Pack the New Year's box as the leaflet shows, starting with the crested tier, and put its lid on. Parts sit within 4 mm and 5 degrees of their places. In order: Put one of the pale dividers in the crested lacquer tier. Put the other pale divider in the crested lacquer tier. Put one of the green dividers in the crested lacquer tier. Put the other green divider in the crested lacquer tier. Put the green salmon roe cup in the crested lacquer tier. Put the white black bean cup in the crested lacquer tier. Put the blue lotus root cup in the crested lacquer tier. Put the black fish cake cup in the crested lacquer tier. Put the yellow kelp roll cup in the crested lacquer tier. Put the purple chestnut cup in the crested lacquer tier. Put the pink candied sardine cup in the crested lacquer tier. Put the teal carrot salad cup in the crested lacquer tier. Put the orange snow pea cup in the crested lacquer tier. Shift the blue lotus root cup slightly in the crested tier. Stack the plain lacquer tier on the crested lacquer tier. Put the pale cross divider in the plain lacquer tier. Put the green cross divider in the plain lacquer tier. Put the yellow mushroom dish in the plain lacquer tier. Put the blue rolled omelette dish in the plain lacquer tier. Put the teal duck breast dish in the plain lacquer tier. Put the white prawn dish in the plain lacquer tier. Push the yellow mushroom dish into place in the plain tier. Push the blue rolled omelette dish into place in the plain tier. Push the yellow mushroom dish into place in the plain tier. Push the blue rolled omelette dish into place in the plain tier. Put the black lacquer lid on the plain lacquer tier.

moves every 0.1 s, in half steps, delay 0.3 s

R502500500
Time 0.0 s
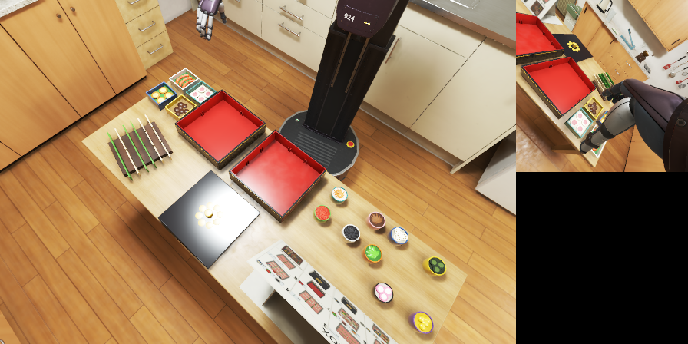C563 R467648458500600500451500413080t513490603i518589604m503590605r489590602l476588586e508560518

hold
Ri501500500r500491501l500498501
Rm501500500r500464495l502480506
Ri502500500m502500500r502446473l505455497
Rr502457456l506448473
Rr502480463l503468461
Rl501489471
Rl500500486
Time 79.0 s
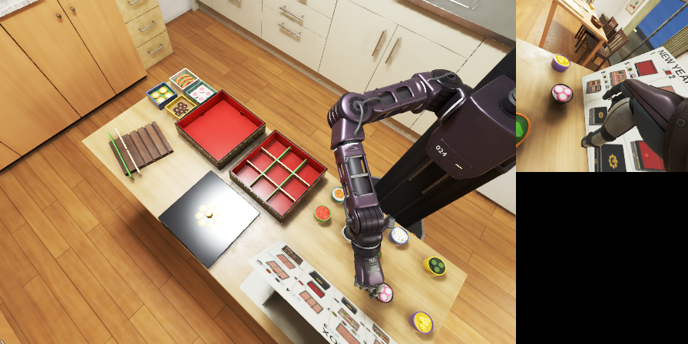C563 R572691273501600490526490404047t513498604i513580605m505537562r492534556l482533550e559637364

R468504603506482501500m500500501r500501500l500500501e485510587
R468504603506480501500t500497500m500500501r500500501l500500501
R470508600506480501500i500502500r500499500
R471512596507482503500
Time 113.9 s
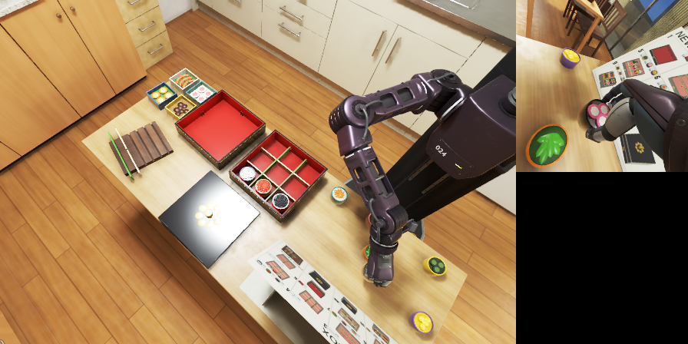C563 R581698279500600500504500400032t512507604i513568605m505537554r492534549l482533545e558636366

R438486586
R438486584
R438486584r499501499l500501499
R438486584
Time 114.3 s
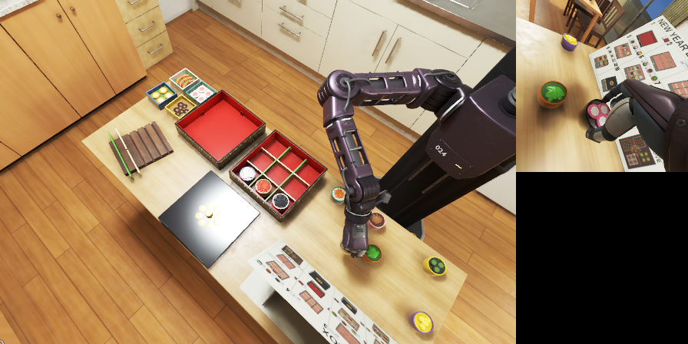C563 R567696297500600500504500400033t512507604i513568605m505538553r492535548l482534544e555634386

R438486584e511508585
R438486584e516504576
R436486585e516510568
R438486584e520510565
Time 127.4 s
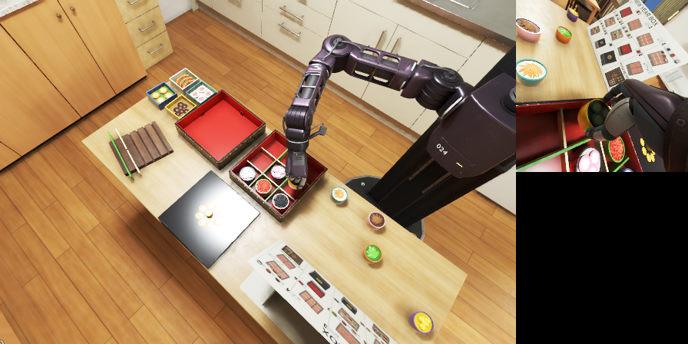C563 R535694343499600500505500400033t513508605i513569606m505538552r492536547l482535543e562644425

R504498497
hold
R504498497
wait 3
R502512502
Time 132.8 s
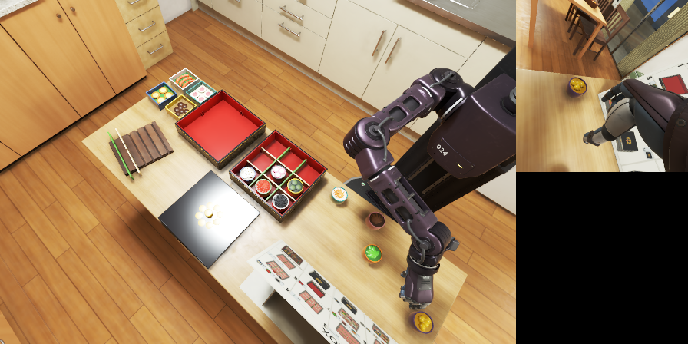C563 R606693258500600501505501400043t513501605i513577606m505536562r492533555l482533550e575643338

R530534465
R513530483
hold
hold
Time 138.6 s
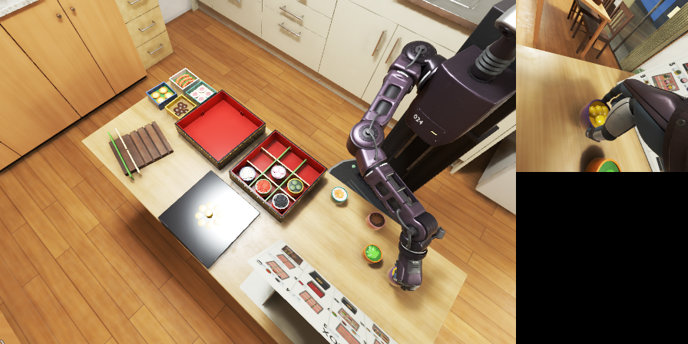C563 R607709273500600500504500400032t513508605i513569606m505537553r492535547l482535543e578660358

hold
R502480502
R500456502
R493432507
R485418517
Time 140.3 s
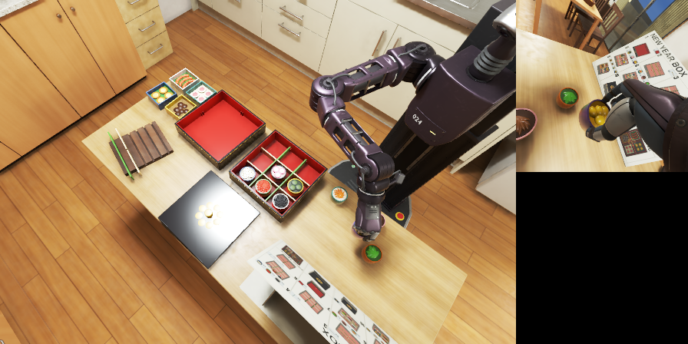C563 R573687306500600499504499400032t513508605i513569606m505537553r492535547l482535543e548649395

R424500577
R424498577
R422498577500500502500
R424500577
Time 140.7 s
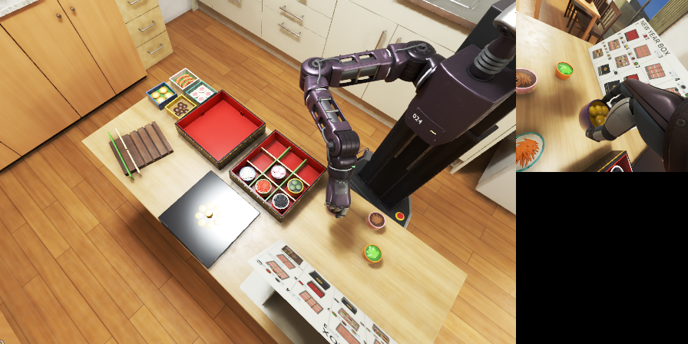C563 R556687322500600499504499400032t513508605i513569606m505537553r492535547l482535543e545650413

R424500575e505498564
R424498575e509498562
R422496575e509498553
R424498575e509502545
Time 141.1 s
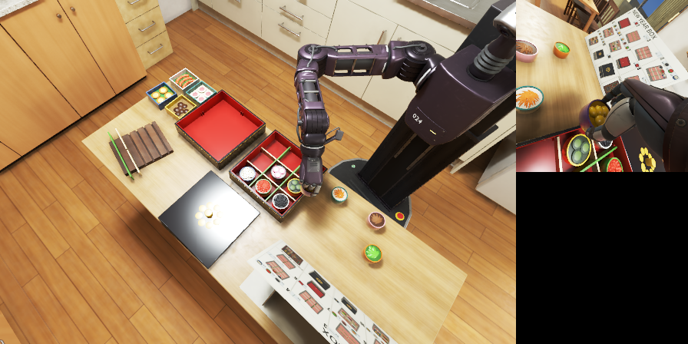C563 R539687338500600499504499400032t513508605i513569606m505537553r492535547l482535543e545650429

R426502575e507500535
R429506572
R434514567500498502500
R442522557
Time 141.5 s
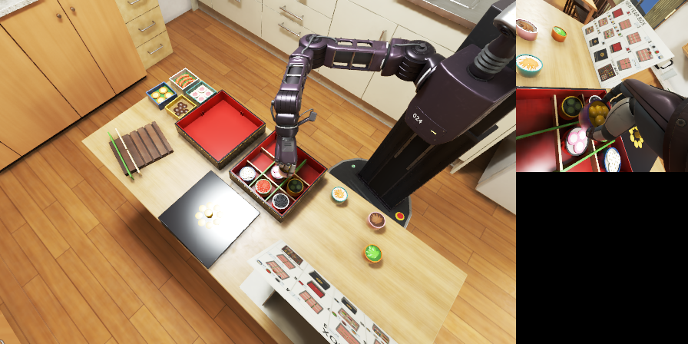C563 R522687354500600499504499400032t513508605i513569606m505537553r492535547l482535543e546650438

R461530539
R480530521
R493520507
hold
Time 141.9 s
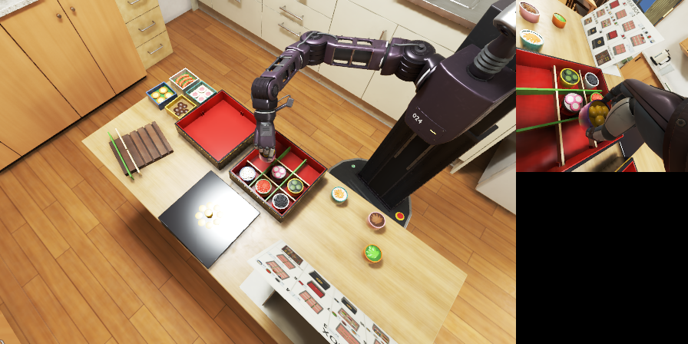C563 R509691367500600499505499400032t513508605i513569606m505537553r492535547l482535543e547653441

hold
hold
hold
hold
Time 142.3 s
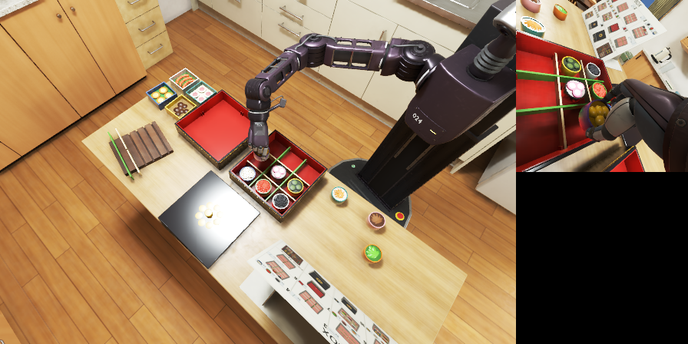C563 R507695369499600499505499400032t513508605i513569606m505537553r492535547l482535543e547654441

R505496497
hold
Rt499513499r500501500
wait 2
R502518498
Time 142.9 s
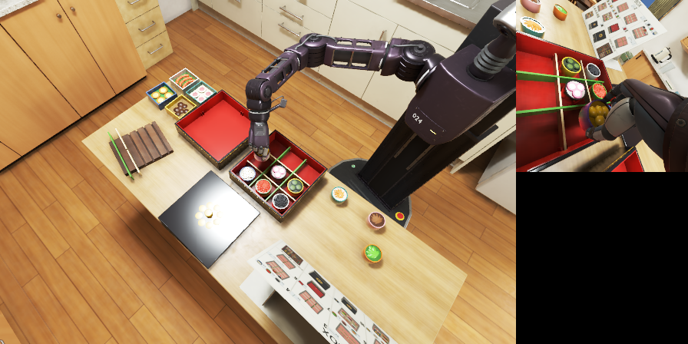C563 R507694368499600499505499400032t513508605i513569606m505537553r492535547l482535543e547654441

R502536498
R502548498t502513499
R502550500
R502548500
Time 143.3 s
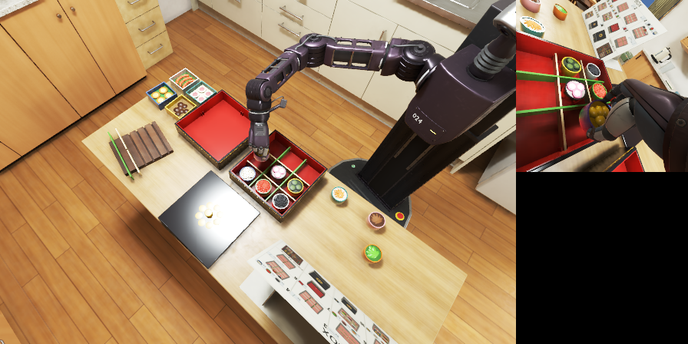C563 R507697368499600499505499400032t511508605i513569606m505537553r492536547l482535543e548655441

R502540500
R502524500
hold
hold
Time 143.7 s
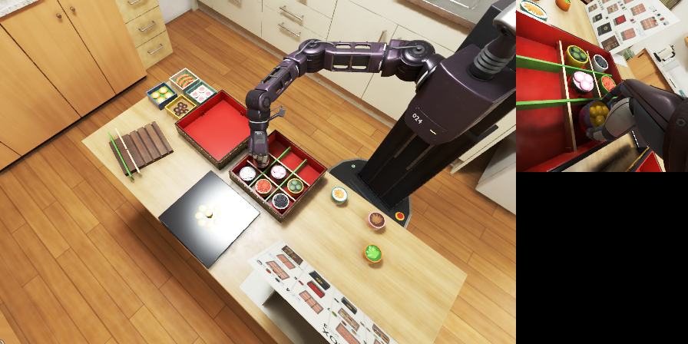C563 R507707368499600499505499400032t512508605i513569606m505537553r492536547l482535543e548660440

R504492501
R507490503
R507496503
R505504503
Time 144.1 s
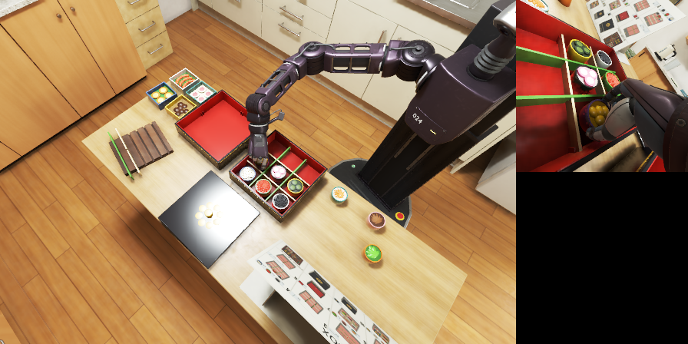C563 R507709368499600499505499400032t512508605i513569606m505537553r492536547l482535543e548660440

hold
hold
hold
Rt500506500i500494500
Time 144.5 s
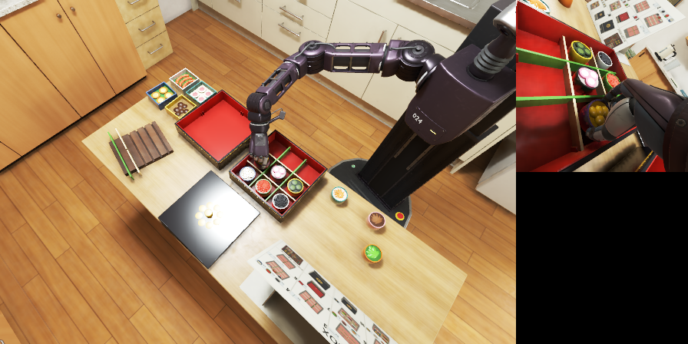C563 R507709369499600499505499400032t512508605i513569606m505537553r492536547l482535543e548660441

Rt501500500i500499500
Rt500498500i500502500
R502500500t500496500i500504500
Rt500494500i500506500m500499502r500500501l500500501
Ri500506500m500500505r500497503l500499504
Ri500503500m500499506r500498505
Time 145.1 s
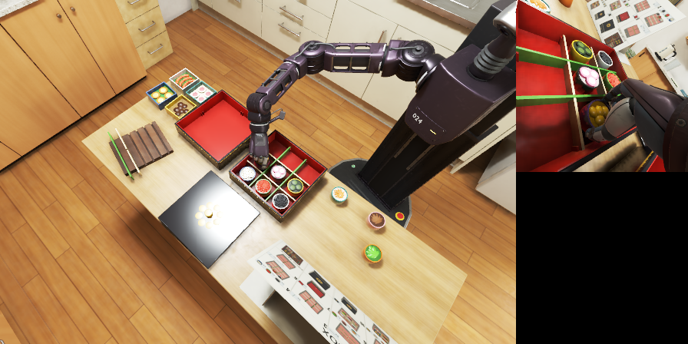C563 R507709369499600499505499400036t512506605i512572606m505537553r492536547l482535543e549660441

Rt500499500m500500505r500499503
R504488499m500500504r500500502l501498503e499486504
R504468499m500500503r500500502l501499503e497480505
R507446496
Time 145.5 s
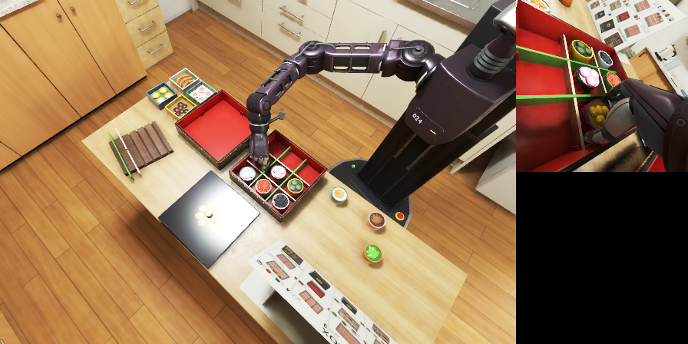C563 R507709369499600499505499400043t512501605i512577606m505536559r492534551l482534546e549660441

R516430490500498500500r500500502
R538432478500494500500r500500502l500500501
R567450460500490500500
R589472447500486500500
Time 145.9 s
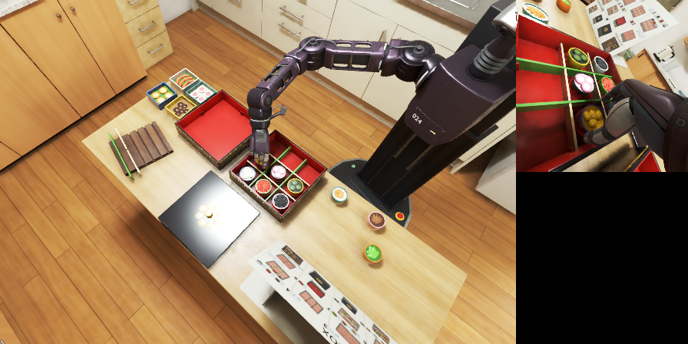C563 R509700368499600499505499400043t512501605i512577606m505536562r492534553l482533549e548656442

R597490443500484500500r500500501
R597498443500484498500e494496481
R599500443500484498500
R598498441500484500500
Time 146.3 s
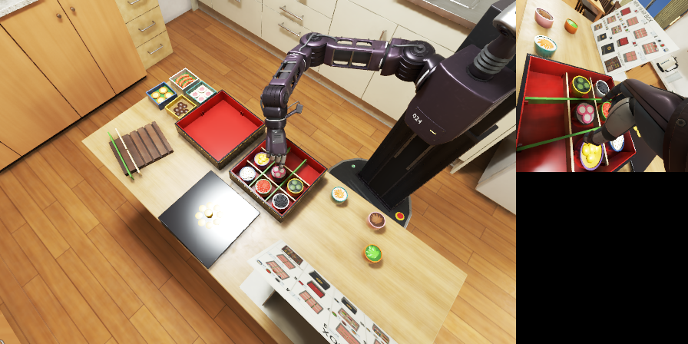C563 R525693359499600499514500401043t512501605i512577606m505536562r492534555l482533550e548654441

R599500443500484500500
R600500441500484498500
R599500443500484498500
R597500443500484500500e493498438
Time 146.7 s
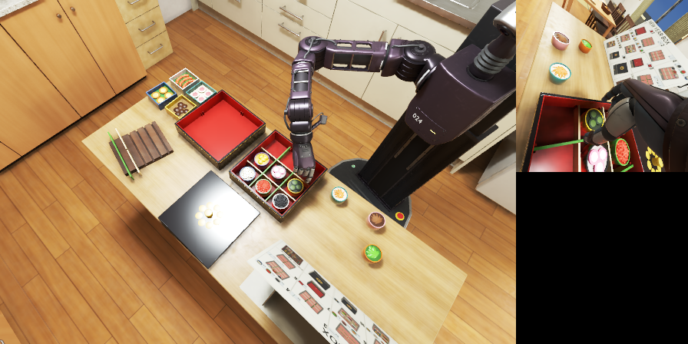C563 R545693347499600500526500403043t512501605i512577606m505536562r492533555l482533550e546654434

R599500443500484500500e496496429
R598498441500484500500e499500425
R598500441500484500500e503502418
R597500443500486500500
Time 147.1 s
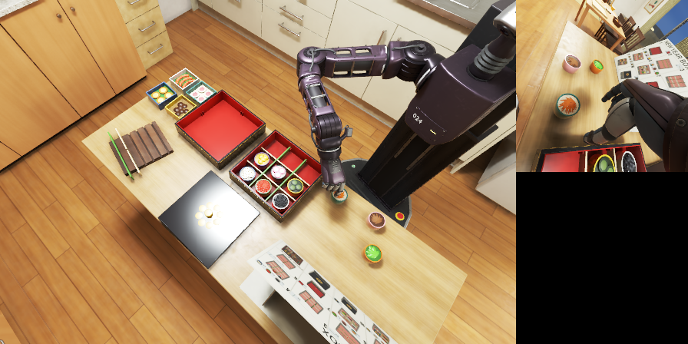C563 R565693335500600500537500407043t512501605i512577606m505536562r492533555l482533550e545654421

R595504446500486500500
R590510449500486498500
R580520453500486498500
R562528465500490500500
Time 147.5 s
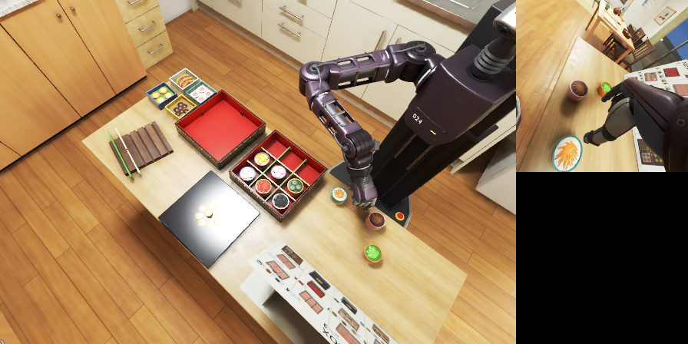C563 R588694322500600500548500412043t512501605i512577606m505536562r492533555l482533550e546654404

R540532477500494500500
R520526490
R507514496
hold
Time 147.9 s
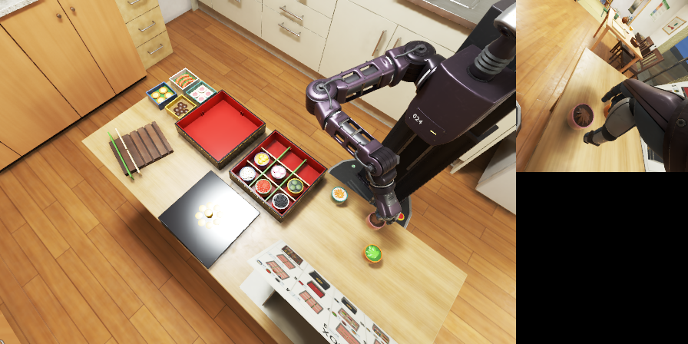C563 R599699316500600501553501415043t512501605i512577606m505536562r492533555l482533550e551658392

R502500500
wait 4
R500502500
hold
R502500500
hold
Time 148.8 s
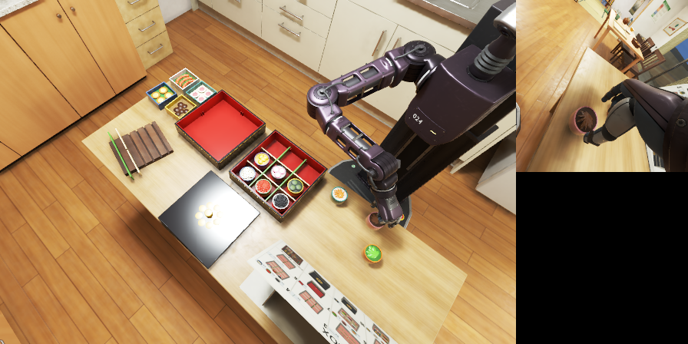C563 R599701316500600500553500415043t512501605i512577606m505536562r492533555l482533550e551660391

hold
R502512500
R502526500
R504538499
R504540499498498500500
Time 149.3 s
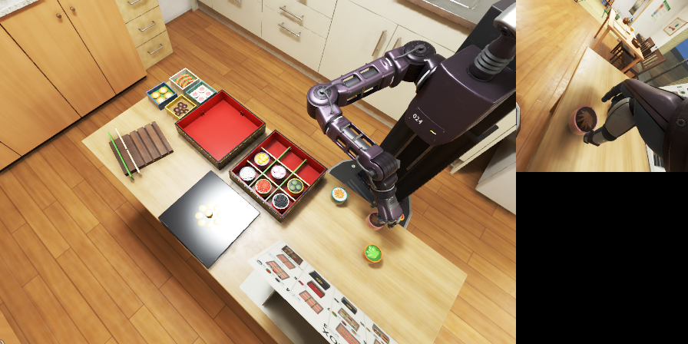C563 R599702316500600500553500415043t512501605i512577606m505536562r492533555l482533550e551660391

R504538499
R502530502e502510502
R502516500
R502506500
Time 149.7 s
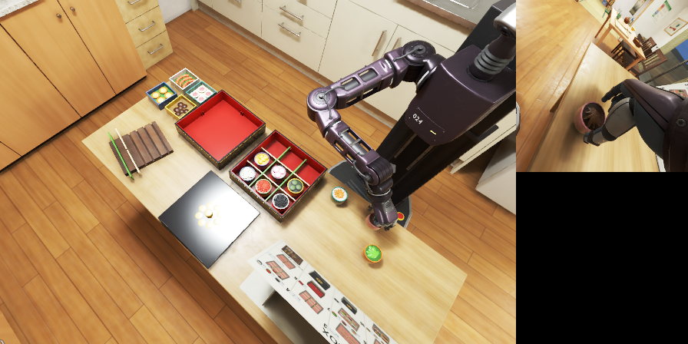C563 R599710316500600500554500416043t512501605i512577606m505536562r492533555l482533550e552665392

hold
hold
hold
Rt500504500i500497500
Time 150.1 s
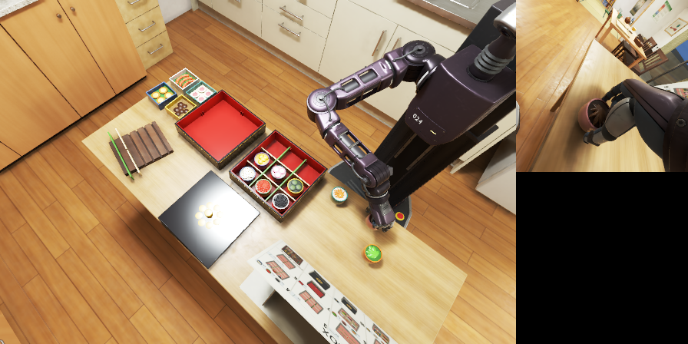C563 R600712316500600500554499416040t512503605i512575606m505536562r492533555l482533550e552666392

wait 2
Rt500503500i500498500
Rt500503500i500498500
Rt500503500i500498500
Rt500503500i500497500
Rt500503500
Rt500499500
Rt501503500
Rt501508500i501494500m500500498r500500498l500501499
Rt501512499i501490499m500500497l501500498
R502488500r500500497
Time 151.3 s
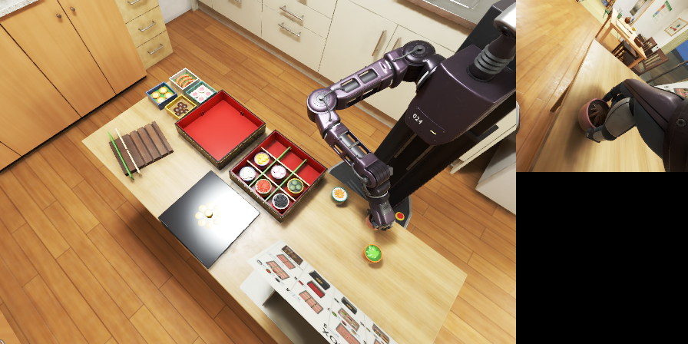C563 R600712316500600500554499416034t512507605i512571606m505536562r492533555l482533550e552666392

R502470500t500512499i501488499m500500497l501500498
R489452508500504500500t500512499i501487499r500500498l500500498
R471444526500508500500m500500497r500500498l500500498
R448446545500512500500r500500498l500500498
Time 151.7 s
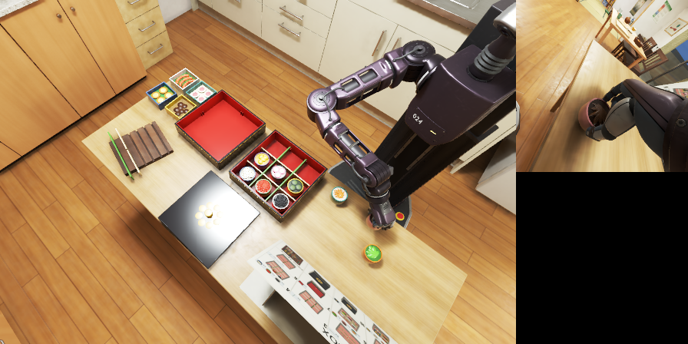C563 R599710316500600499554499416031t513510605i513571605m505536559r492533553l483533548e552664392

R432458559500516500500
R424470567500518500500m500500498r500500498l500501498
R420478569500518500500
R418480570502518500500
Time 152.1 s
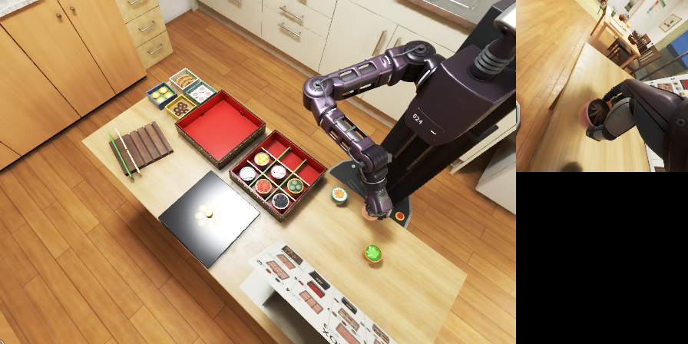C563 R589699324500600499547499412031t512510605i513570605m505536556r492533550l482533545e547658403

R420482568502520500500m500501498r500501499l500501499
R420482566500520502500e504476587
R420482568500518502500
R420480569500518500500r499501499l500501499
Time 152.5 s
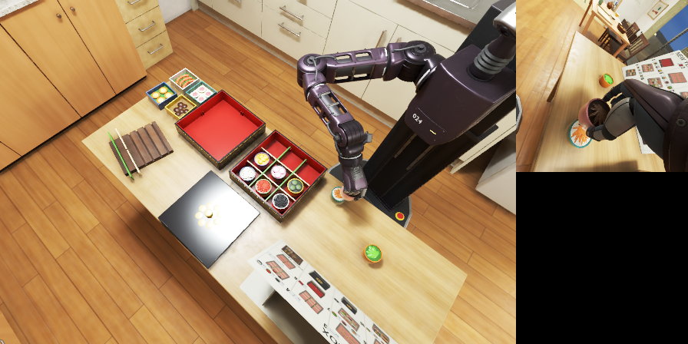C563 R572695338501600499534499406031t512509605i513570605m505537554r492533549l482534544e545655424

R420482568502520500500
R420482568502520500500
R423486565502518502500
R427492562500518502500t501513499r500501499
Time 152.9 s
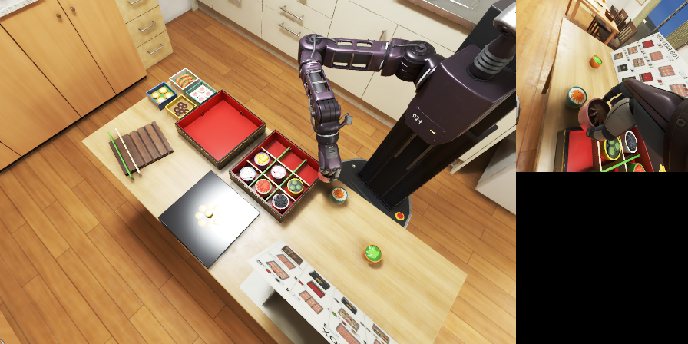C563 R554691353500600499521499402032t512509605i513570605m505537553r491535548l482535543e547652441

R432502557500516500500
R446514546500512500500
R467526527500508502500
R484526513
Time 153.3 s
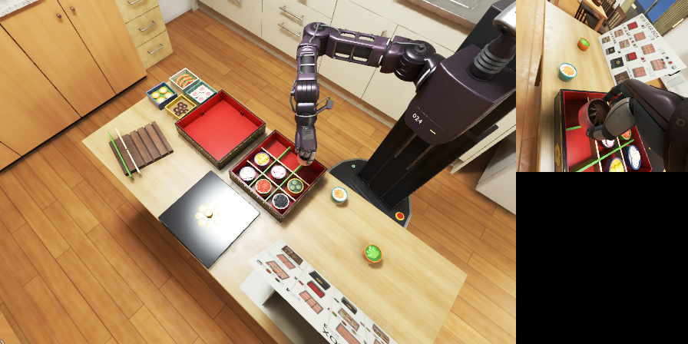C563 R539690366500600499508499400031t512510605i513570605m505537553r491535547l482535543e551651453

hold
hold
hold
hold
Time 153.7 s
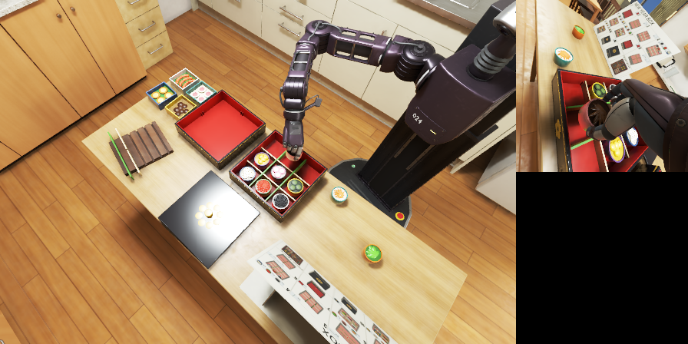C563 R533694370500600499505499400031t512510605i513570605m505537553r491536547l482535543e553652455

hold
R504498497
hold
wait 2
R502518502
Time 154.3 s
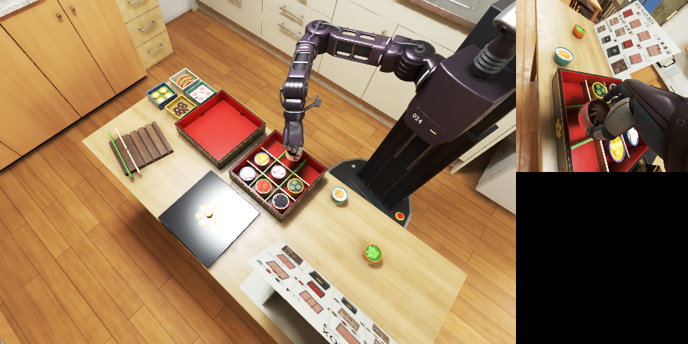C563 R534694370500600499504499400031t512510605i513570605m505537553r491536547l482535543e553652455

R502538502
R502548502e502512502
R502550502e502512502
R502548500e502514500
R502542500e502514500
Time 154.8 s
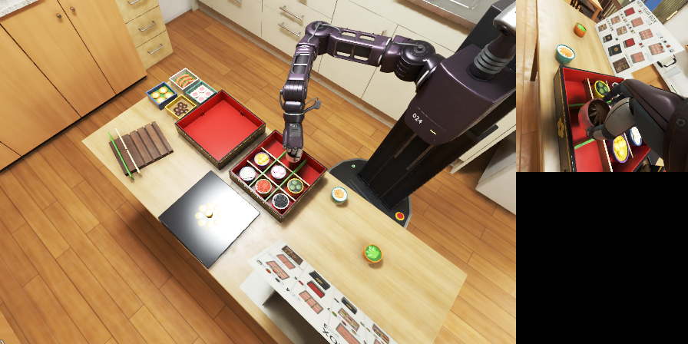C563 R534699370500600499505499400031t512510605i513570605m505537553r491536547l482535543e553654455

R502524500e499506496
hold
hold
Rt501509499i500491499
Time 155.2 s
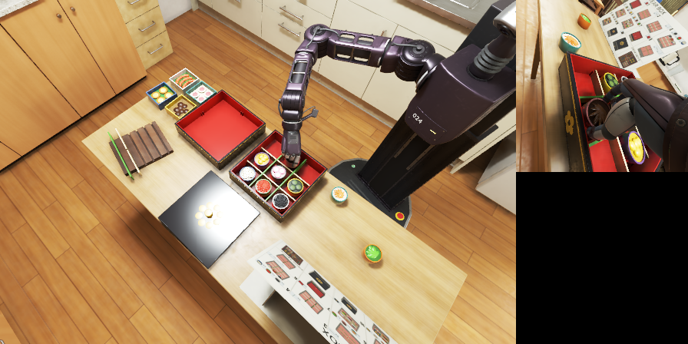C563 R534709370500600499504499400031t512510605i513570605m505537553r491536547l482535543e553656455

Rt500503500i500497500
Rt500499500i500501500
Rt500497500i501503500
Rt500495500i500505500
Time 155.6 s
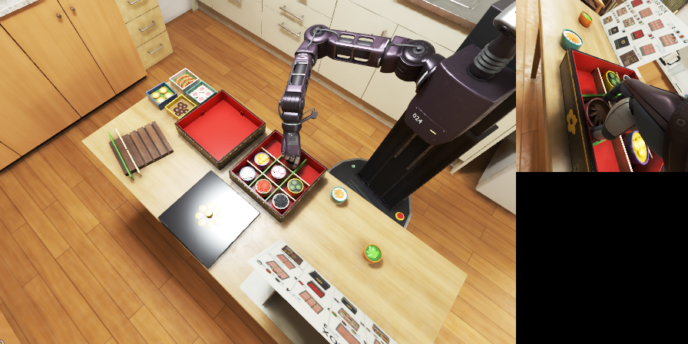C563 R534709370500600499505499400032t513509605i513571605m505537553r491536547l482535543e553656455

Rt500492500i500506500m500499504r500500503l500499503
Rt500494500i500503500m500498506r500499503
Rt500497500i500501500m500499506r500498506l501498505
R502496500m500500505r500500503l500499502
